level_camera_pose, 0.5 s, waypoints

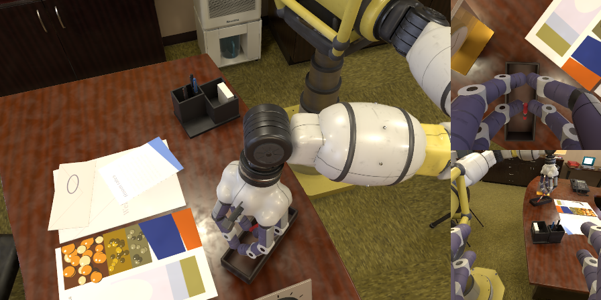R -92 685 1271, 31 41 -86, -92 -9 -38, 202, tips 29 -117 235, 29 116 235, -29 116 235, -29 -116 235. L 7 911 424, -12 99 -10, -82 -4 57, 0, tips 29 12 234, 29 -11 234, -29 -16 235, -29 16 235. Camera 1025, -4 80 60, 100 5 0
R477671568531541414408491462202t500500500i500500500m500500500r500500500 L502728356488599490418496557000t500500500i500500500m500500500r500500500

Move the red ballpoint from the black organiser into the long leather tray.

L497739348471594485420484557001t500498500i500502499m500506498r500494498
